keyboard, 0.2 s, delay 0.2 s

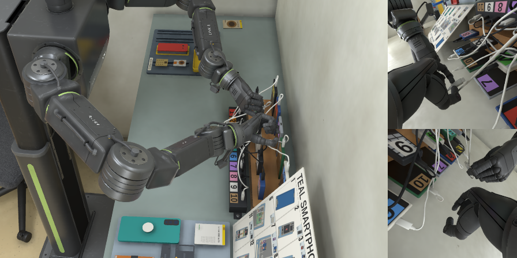R 231 875 846, 97 14 -22, 22 0 97, 9, tips 14 24 90, 15 55 91, 5 36 63, -8 34 56, -18 33 50. L 207 892 970, 92 40 -4, 5 0 100, 1, tips 15 -29 90, 17 -47 92, 6 -38 53, -8 -36 47, -19 -35 43. Base. Camera 1109, 0 71 71, 100 0 0

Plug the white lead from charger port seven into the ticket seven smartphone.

R> x1 L> d10 f8 x1
